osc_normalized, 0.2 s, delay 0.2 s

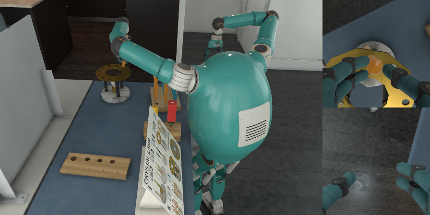R 361 -198 216, 0 0 -100, 34 94 0, 58, tips 0 -38 145, 12 37 147, -12 36 147. L 606 300 219, 6 1 -100, -84 -54 -6, 19, tips 0 18 145, 12 -18 147, -12 -19 147. Base. Camera -766 768 933, 70 -38 -60, -46 -89 2

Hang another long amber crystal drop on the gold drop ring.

[0.000, 0.000, 0.000, 0.000, 0.000, 0.000, 0.08, 0.000, 0.000, 0.000, 0.000, 0.000, 0.000, 0.000, 0.000, 0.000, -0.282, -0.136, -0.031, -0.009, 0.005, -0.001, 0.49, 0.000, 0.000, 0.000, 0.000, 0.000, 0.000, 0.000, 0.000, 0.000, 0.000, 0.000, 0.000]
